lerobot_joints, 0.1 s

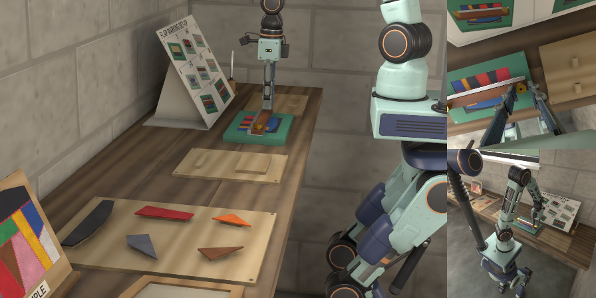R joints 35 16 27 127 -11 38 1, 391 -69 62, 1 0 -100, -3 -100 0, 34. Torso joints 333. Base. Camera 213 1910 525, 15 -94 -30, -99 -16 2
{"j1.pos": 35.1, "j2.pos": 16.3, "j3.pos": 26.8, "j4.pos": 127.5, "j5.pos": -11.5, "j6.pos": 38.2, "j7.pos": 1.4, "grip.pos": 24, "t1.pos": 333.3, "forward.pos": 0.0, "left.pos": 0.0, "turn_left.pos": 0.0}

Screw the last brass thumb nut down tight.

{"j1.pos": 39.7, "j2.pos": 17.2, "j3.pos": 32.1, "j4.pos": 127.3, "j5.pos": -14.0, "j6.pos": 38.7, "j7.pos": -24.1, "grip.pos": 24, "t1.pos": 333.2, "forward.pos": -0.1, "left.pos": 0.1, "turn_left.pos": 0.0}
